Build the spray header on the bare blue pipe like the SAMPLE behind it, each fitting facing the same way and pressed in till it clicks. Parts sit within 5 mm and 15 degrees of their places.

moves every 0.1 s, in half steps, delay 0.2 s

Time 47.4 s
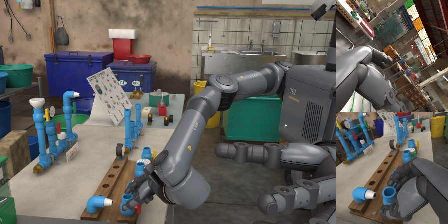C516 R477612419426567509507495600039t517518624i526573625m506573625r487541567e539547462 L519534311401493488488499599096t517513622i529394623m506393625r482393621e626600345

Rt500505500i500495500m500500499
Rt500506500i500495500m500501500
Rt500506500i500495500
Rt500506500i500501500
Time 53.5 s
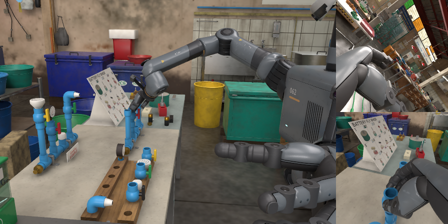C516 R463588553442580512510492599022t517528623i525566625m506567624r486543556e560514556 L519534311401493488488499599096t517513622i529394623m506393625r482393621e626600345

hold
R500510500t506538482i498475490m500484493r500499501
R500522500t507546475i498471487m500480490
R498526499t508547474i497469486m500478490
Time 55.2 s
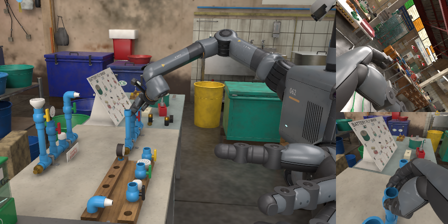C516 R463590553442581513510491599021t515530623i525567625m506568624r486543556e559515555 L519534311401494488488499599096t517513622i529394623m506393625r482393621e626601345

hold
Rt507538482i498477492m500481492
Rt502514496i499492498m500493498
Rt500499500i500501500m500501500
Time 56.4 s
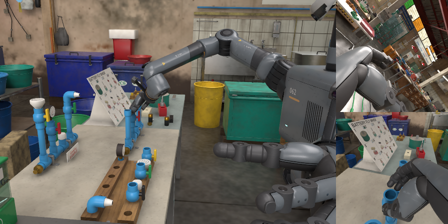C516 R463589553441580512510492599046t516516623i526577625m506581624r487541561e560515556 L519534311401493488488499599096t517513622i529394623m506393625r482393621e626600345

Rm500499500r500500504
Rm500497500
hold
hold
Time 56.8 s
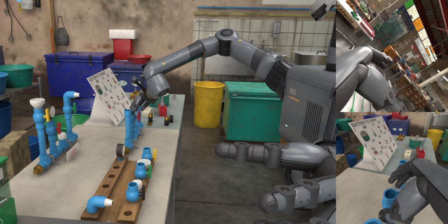C516 R463589553441580512510492599058t516510623i527584625m506585624r487540566e560515556 L519534311401493488489499599096t517513622i529394623m506393625r482393621e626600345

hold
R503496500
R514482496t500501500e514488505
R529466488499498502500 L500500500
R545470467499496504500
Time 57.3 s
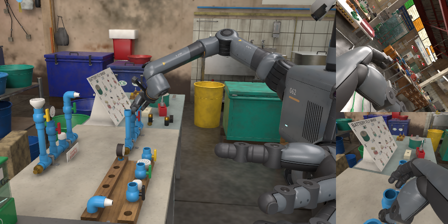C516 R464588552442580512510492599058t516509623i527584625m506584624r487540566e561514556 L519534311401493488488499599096t517513622i529394623m506393625r482393621e626600345

R555486447498496509500
R552512429497494513500
R548534415497490516500
R545546409497490516500e471498482
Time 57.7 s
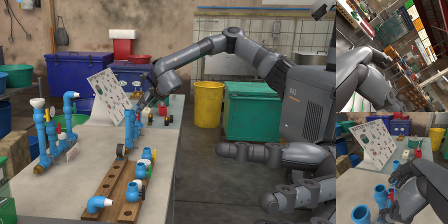C516 R474585542436576508506495600057t516510623i527584625m506584624r487540566e567512559 L519534311401493488488499599096t517513622i529394623m506393625r482393621e626601345

R547546408497490516500e459498471
R548546409495490517500e449502464
R547546411495490517500e440512456
R545546412497490516500
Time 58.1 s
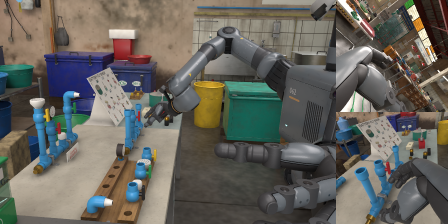C516 R484594522427568501499497600057t516510623i527584625m506584624r487540566e558513554 L519534311401493488488499599096t517513622i529394623m506393625r482393621e626601345

R546544415495490514500
R537534431495492512500
R525524450498496509500
R514514472498498506500
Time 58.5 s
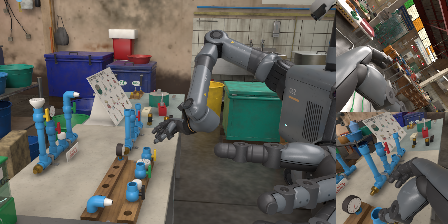C516 R494603504420559494493500600057t516510623i527584625m506584624r487540566e545518543 L519534311401494488488499599096t517513622i529394623m506393625r482393621e626600345

R504504493499498502500
R502500501
hold
hold
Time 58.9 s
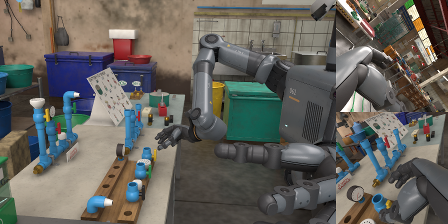C516 R495604501418557493491500600057t516510623i527584625m506584624r487540566e542519540 L519534311401493488488499599096t517513622i529394623m506393625r482393621e626600345

hold
R483510501502498501500t500506500i500495500m500495500
R466520502
R460526500m500495500
R462526498501498498500t500504500i500495500m500495500
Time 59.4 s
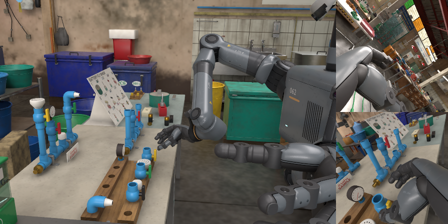C516 R493606501418557493491499600052t516513623i527581625m506581624r487540566e541521539 L519534311401493488488499599096t517513622i529394623m506393625r482393621e626601345

R467522498t500504500i500495500m500495500
R473516497i500495500m500495500
R486510498t500503500i499495500m500495500
R494504500t500503500i499495500m500495500
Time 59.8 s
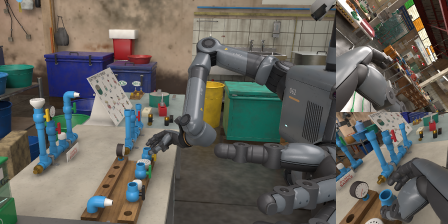C516 R485611500419558492490499599041t516518623i526575625m506575624r487540566e539524537 L519534311401493488488499599096t517513622i529394623m506393625r482393621e626600345

Rt500503500i499495500m500495500
Rt500504500i499494500m500498500
Ri499494500m500501500
Rt500504500i499494500
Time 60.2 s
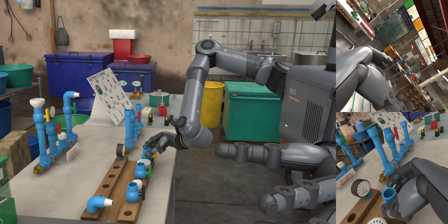C516 R484612500419558492490499599032t517521623i526569625m506570625r487540566e539525536 L519534311401493488488499599096t517513622i529394623m506393625r482393621e626600345

Rt500504500i500499500
Rt501500500i500498499m500499500
R500496500t501509498i499493498m500494498r500500499
R500478500t502520494i499487496m500489496r500500497
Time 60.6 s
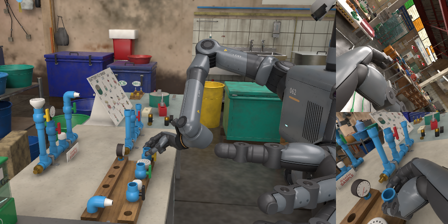C516 R484612500419558492490499599028t516524623i525566625m506571625r487540566e539524536 L519534311401493488488499599096t517513622i529394623m506393625r482393621e626600345

R500456500t503528491i499485495m500487495
R502442501i499485495m500489496r500500497
R502436507i499484495m500488496r500500497
R496430529e545454534
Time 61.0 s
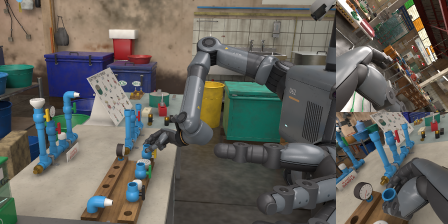C516 R484606500419558492489499599024t516526623i525564625m506568624r487540564e542520539 L519534311401493488488499599096t517513622i529394623m506393625r482393621e626601345

R492426552499502502500r500500497e563458553
R493424568499504502500 L499500502
R494424577r500500497
R491424577500502500500
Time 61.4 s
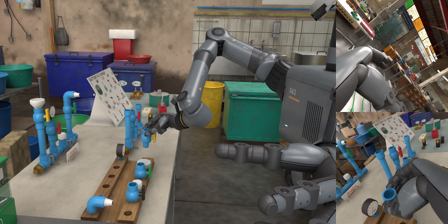C516 R483590508418557492490500600024t516526623i525564625m506568624r487540560e555511550 L519534311401493488488499599096t517513622i529394623m506393625r482393621e626600345

R491426574500502500500
R489426573r500501499 L501500498
R490428571500502500500
R494442558
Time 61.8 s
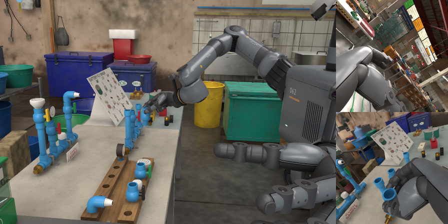C516 R481574524418557493492500600024t516526623i525564625m506568624r487540558e575512564 L519534311401493489489499599096t517513622i529394623m506393625r482393621e626601345

R496460541500502500500r500501499
R496480520 L500500500
R498494506
hold
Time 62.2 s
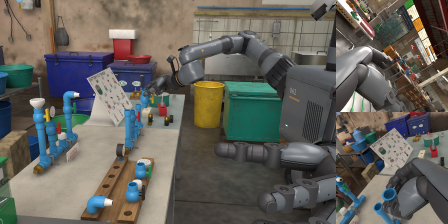C516 R479563536419558494493500600024t516526623i525564625m506568624r487542557e585516568 L519534311401493488489499599096t517513622i529394623m506393625r482393621e626601346

hold
R486500498500500494500
R467500498501500487500
R449500498502500483500
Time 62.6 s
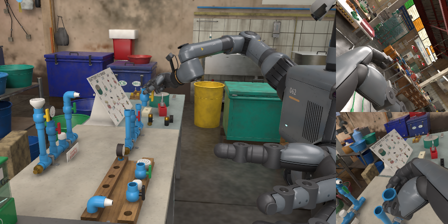C516 R479563536419558494493500600024t516526623i525564625m506568624r487542557e584515567 L519534311401493488488499599096t517513622i529394623m506393625r482393621e626601345

R440498498500500479500e445466465
R438498498500500476500e442466460
R442498497501500477500e444478461
R456510499502500483500
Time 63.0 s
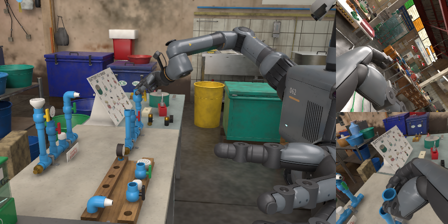C516 R468563535428569494493501600024t516526623i525564625m506568624r487542557e572509561 L519534311401494488488499599096t517513622i529394623m506393625r482393621e626601345

R470516500501500490500
R485518502500500494500
R495514503
R494510500
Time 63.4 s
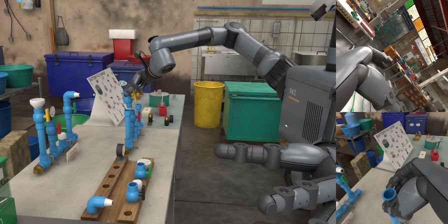C516 R459566535436577495493501600024t516526623i525564625m506568624r487542557e565508556 L519534311401494488488499599096t517513622i529394623m506393625r482393621e626601345

R491506498500500503500 L500500500
R500504497499500513500
R513506501499500523500
R521510500497500527500
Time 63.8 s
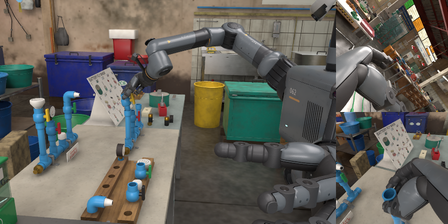C516 R458568535435576495493501600024t516526623i525564625m506568624r487542557e564508556 L519534311401493488488499599096t517513622i529394623m506393625r482393621e625601345

R521512500497500527500 L503498500
R511508499498500517500
R503504500
hold
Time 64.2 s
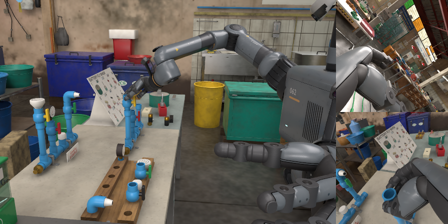C516 R461570535422563494493501600024t516526623i525564625m506568624r487542557e568510559 L519534311401493488488499599096t517513622i529394623m506393625r482393621e626601345

hold
R500510500t505532488i498481493m500486495r500501500
R500520500t507545477i498473488m500479490
R500526500t507547476i498472488m500478490
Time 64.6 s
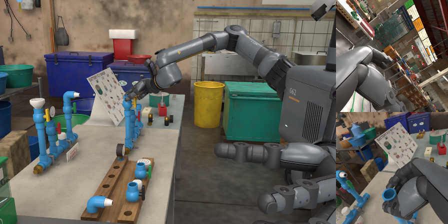C516 R461570535422562494493501600024t516526623i525564625m506568624r487542557e568511559 L519534311401493488488499599096t517513622i529394623m506393625r482393621e626601345

R501528498t508548475i498470487m500475489
R500538500
R499546502
R497546500
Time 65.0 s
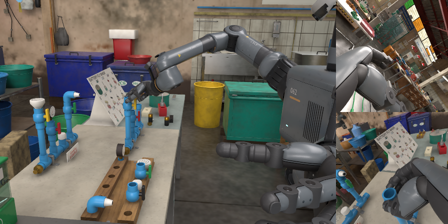C516 R461572535420560495493500600023t517528623i525565625m506569624r486543557e566511559 L520533311401493488489499599096t517513622i529394623m506393625r482393621e626601345

hold
hold
hold
R497528500
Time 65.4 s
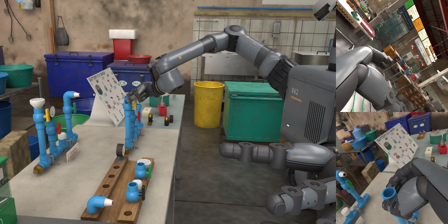C516 R462573535420559495493499600023t518528623i525565625m506569625r486543557e566511558 L520534311401493489489499599096t517513622i529394623m506393625r482393621e626601345

R497514500
R497502500e504492498
R500492500
R500492500
R500492500 L499500502
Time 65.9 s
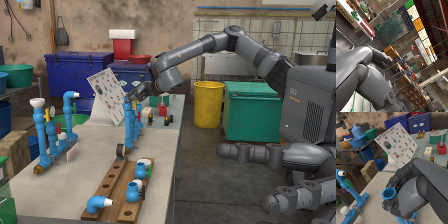C516 R461572535422562494493500600023t517528623i525565625m506569625r486543557e567510558 L519534311401493488488499599096t517513622i529394623m506393625r482393621e626601345

hold
R500494500t509547474i498471487m500474487
Rt506538483i498477491m500480491
Rt502514497i499492498m500493498
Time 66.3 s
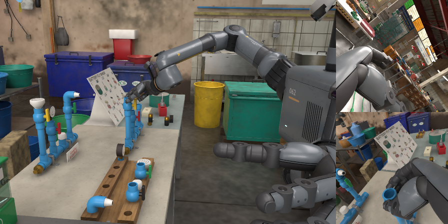C516 R461572535422562494493501600023t516527623i525565625m506568625r486543557e567510559 L519534311401493488488499599096t517513622i529394623m506393625r482393621e625601345

Rt500499500i500501500m500501500
Rt500499500i500501500m500502500
Rt501499500i500502500m500503500
Rt501499500i500502500m500503500
Rt501495500i501506500m500505500r500499501
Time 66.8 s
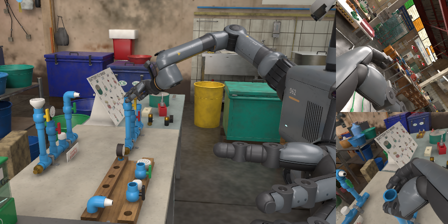C516 R461571535422562494493501600028t515525623i525567626m506570625r486543557e568510559 L519534311401493488488499599096t517513622i529394623m506393625r482393621e625601345

Rt501490500i501511499m500509500r500499505
Rt501487500i501514499m500514499r500497507
Rt501485500i501515499m500516499r500498507 L501500498
Rt501487500i501513500m500514500r500499505
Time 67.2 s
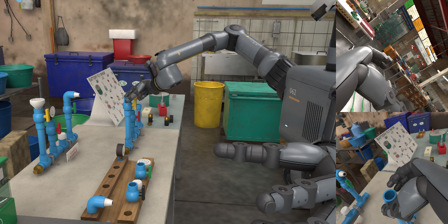C516 R461571535422562494493501600046t516516623i526577625m506579625r487541561e568510559 L519534311401493488488499599096t517513622i529394623m506393625r482393621e625601345

Rm500507500r500500503
Rm500501500
Rr500500501
hold
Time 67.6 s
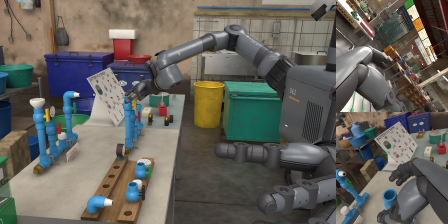C516 R461571535422562494493501600071t517503623i528590625m506591625r487540566e568510559 L519534311401493488488499599096t517513622i529394623m506393625r482393621e625601345

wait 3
R503498500
R518486500
R537472498
R553470480502502501500
R558478458500506503500
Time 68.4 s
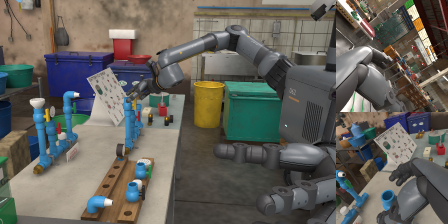C516 R465568535422562494493501600071t517503623i528590625m506591625r487540566e571511561 L519534311401494488488499599096t517513622i529394623m506393625r482393621e625601345

R548504433500510503500
R534534416500512503500
R519560412502510504500e411478432
R506574420502510504500
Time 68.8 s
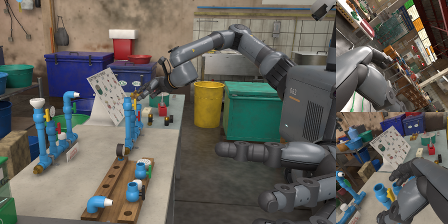C516 R476569522420560499500501600071t517503623i528590625m506591625r487540566e567508558 L519534311401493488488499599096t517513622i529394623m506393625r482393621e625601345

R494584434500508503500
R488592444499506502500
R480596456499506502500
R476592463
